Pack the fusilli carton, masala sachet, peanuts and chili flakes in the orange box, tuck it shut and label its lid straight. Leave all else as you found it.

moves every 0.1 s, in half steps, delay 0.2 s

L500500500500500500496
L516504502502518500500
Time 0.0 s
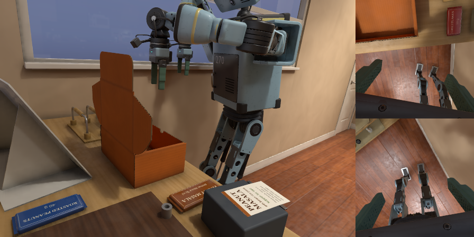C517 R507531560499600500470500596110e516419610 L481533450500600500471500596110e556487430

L539510507505548503493
L557516509507568504500
L562516508507572504496
L560516507507572504500
L559516509507572504496
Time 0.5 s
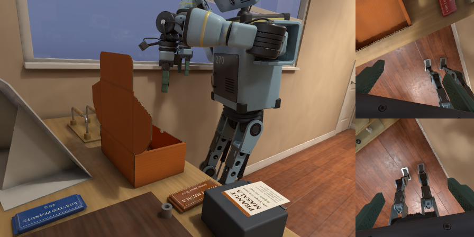C517 R507531560499600500470500596110e516419610 L490536451498600504507497600098e563489426

L561516510505572503500e553500481
L561516510507572504496
L562514508508574502500
L562516508508572502500
L559516509507572504500
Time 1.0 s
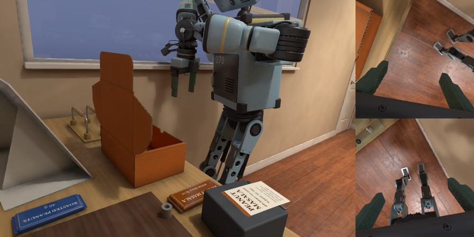C517 R507531560499600500470500596110e516419610 L506540454499599511569493572090e578491420

L560516507507572504500
L562514508507572504500
L562516508508572502500
L562516508508572502500
L562516506507574504500
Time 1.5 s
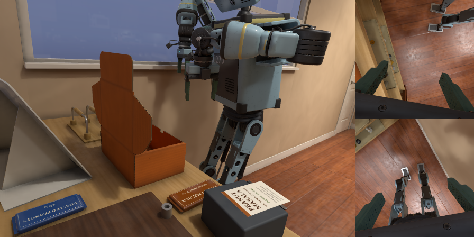C517 R507531560499600500470500596110e516419610 L523544456505599515599493513090e591492418

L562514506507574504500
L562514508507572504500
L562516508507572504500
L560516505507572504500
L544512504506552501500
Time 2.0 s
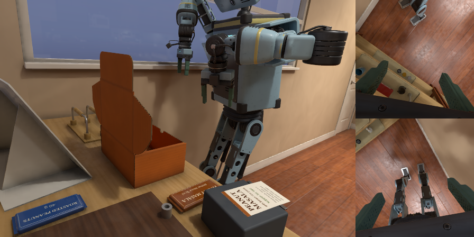C517 R507531560499600500470500596110e516419610 L540548457513598515584498447090e603492417

L520504500502524500500
hold
hold
hold
B500501500
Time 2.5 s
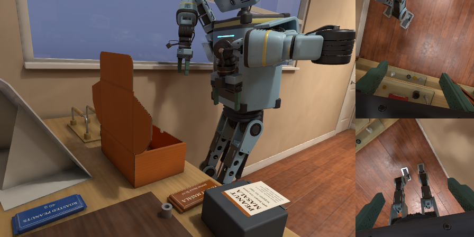C517 R507531560499600500470500596110e516419610 L547550458516598513564500423090e609491418

B502503500
B504507499
B506511499
L498502498 B507515499
L500502498 B509518499
B511520498
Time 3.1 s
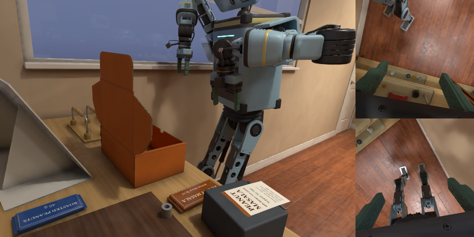C517 R507531557499600500471500596110e515419607 L547550455516598513564500423090e608491414

B513523498
B514526497
B515529497
B516531497
B518534497
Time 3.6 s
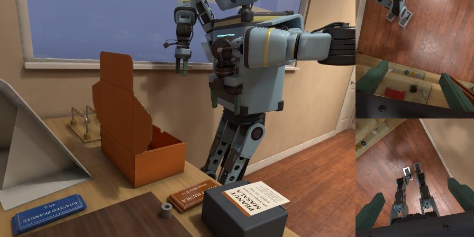C517 R504531545499600500471500596110e513419594 L543550443516598513563500423090e604491401

B519535497
B519537497
B520538497
B520538497
B521539496
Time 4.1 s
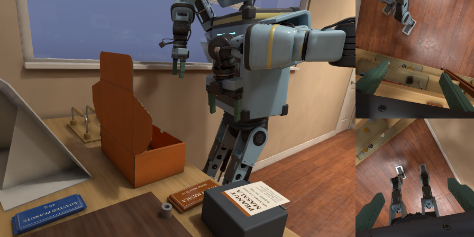C517 R500531525499600500472500596110e510419575 L538550422516598513563500422090e599491381

B520539496
B520539497
B520538497
B520538497
B520537496
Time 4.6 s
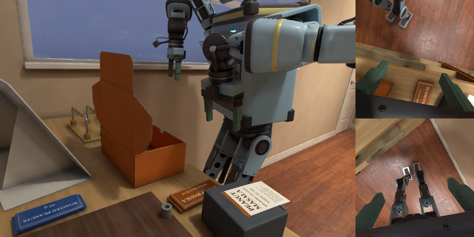C517 R496531505499600500474500596110e506419552 L533550402516598513562500421090e592491357

B519535497
B518533497
B516531497
B515529497
B514527498
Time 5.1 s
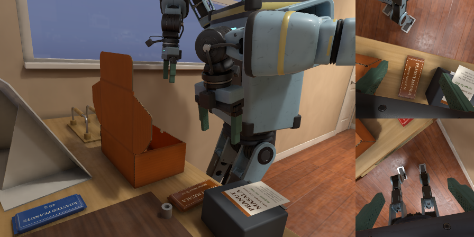C517 R491531482499600500475499597110e502419531 L526550378517598513561500421090e586491335

B512523498
B511520498
B509517498
B508515499
B506511499
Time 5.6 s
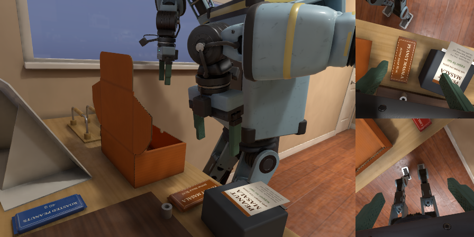C517 R487531467499600500476499597110e499419517 L522551364517598513560500420090e581491320

B504507500
B502503500
hold
hold
hold
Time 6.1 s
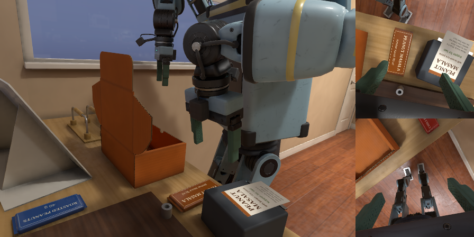C517 R486531462499600500476499597110e497419511 L520551358517598513560500420090e579491314

hold
R503510488485504482495e442540550
R504520480471510465500e393590603 Le500502500
R498526483466516458500e390616615
R494520482467520462500e422610599
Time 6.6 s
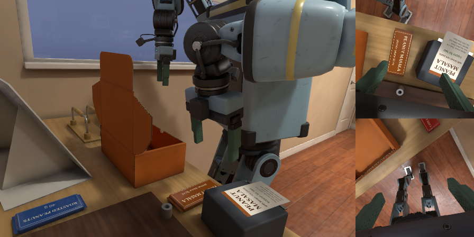C517 R486531461504600496477505597105e493422516 L520550358516598513560500420090e579491314

R498522481469524464500e445602580
R497518479469528466500e465590572
R491518484471532467500e477582565
R486520489474536468500
R484522490478538470500
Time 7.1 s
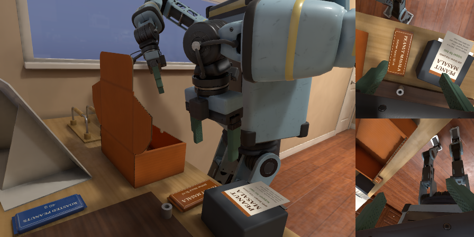C517 R486537455534587463503538592105e473450541 L520550358516598513560500420090e579491314

R482516490479542473500
R479516491483546474500
R477518495486546472500
R473520500488550473500
R470520504491552475500
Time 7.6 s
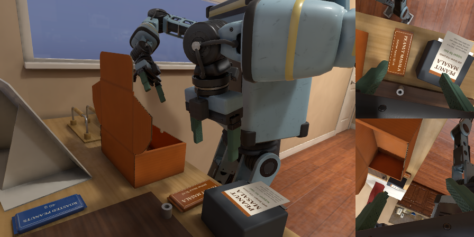C517 R481542452535566434547549574105e471468555 L520550358517598513560500420090e579491314

R470520506495552474500
R468520505495554474500
R465522509497554475500
R464522513502556474500
R464522516504556472500
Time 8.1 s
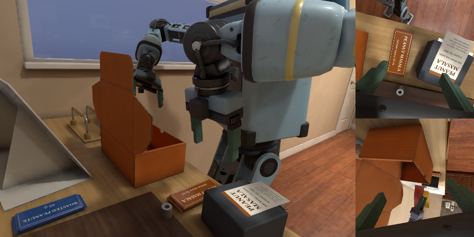C517 R473547453513554417585537537105e474478564 L520550358517598513560500420090e579491314

R463522518504556474500e502502502
R462522522504558472500e502506502
R461524526505558470500e497498495
R461522526507558471500e495500493
R461522528507558471500e500516500
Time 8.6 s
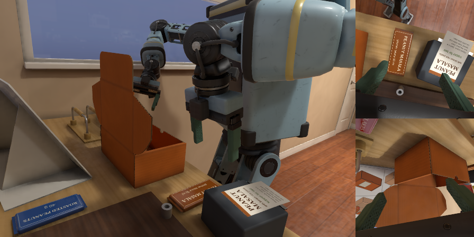C517 R463553457483556419598512487105e475479565 L520550358517598513560500420090e579491314

R462522531507560469500e502528509
R462524534505562468500e502532509
R465524537505560468500e498522500
R463520537505560468500e496504491 L499502504500500500496
R465520537505560466500 L493522521
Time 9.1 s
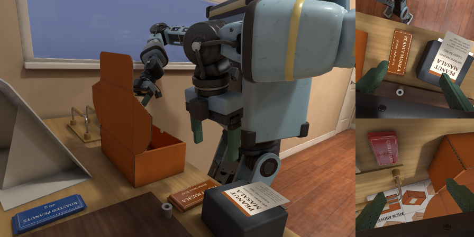C517 R453560465461569439577487437105e474483565 L520551358517598513560500420090e579491314

R465520539504562466500 L487540538500502500494
R464522541504562466500 L486552544500504500500
R464518543504562466500 L487552538
R466514542503562468500 L490554525
R468514542504562466500 L495556511
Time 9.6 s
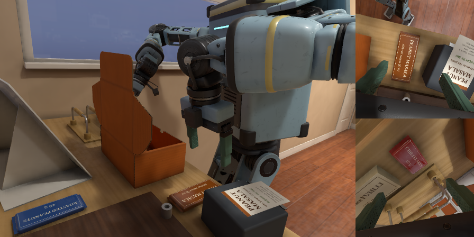C517 R444565475457583463529474408105e473483562 L518556364517598512559500419090e572495315

R470514542504562466500 L497556505
R468512542504562466500 L497552503
R470514544504560466500 L498532502
R470510544504560466500e489500483
R470508544506558464500 L500500500e498492498
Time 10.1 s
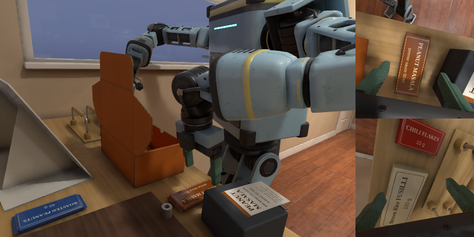C517 R434569487474596489460479411105e471483559 L517573369517598512558500419084e567502316

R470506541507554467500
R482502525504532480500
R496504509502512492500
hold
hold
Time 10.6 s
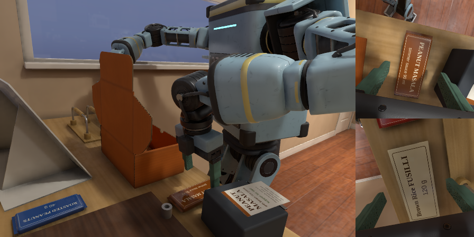C517 R427571498500600500420500440105e468484554 L516574369517598512558500419084e567501316

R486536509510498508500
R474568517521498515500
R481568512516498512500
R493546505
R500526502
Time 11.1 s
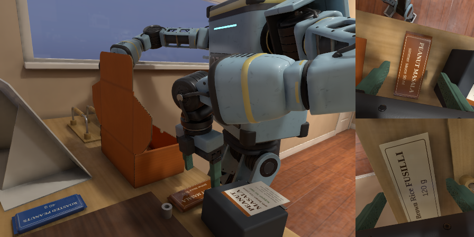C517 R424578500495600508420501440105e467487550 L517574369517598512558500419084e567501316

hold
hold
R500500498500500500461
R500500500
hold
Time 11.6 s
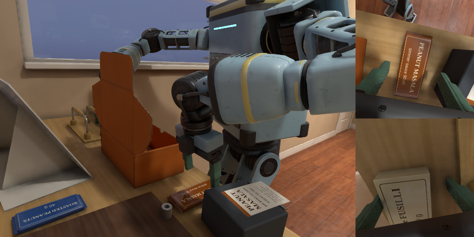C517 R423585500493599510420500440105e466491548 L516574369517598512558500419084e567501316

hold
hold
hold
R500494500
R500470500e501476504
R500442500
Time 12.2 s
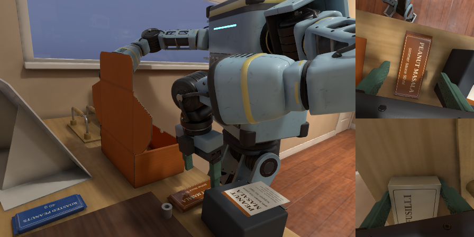C517 R423585500493599510420500440078e466491548 L516574369517598512558500419084e567501316

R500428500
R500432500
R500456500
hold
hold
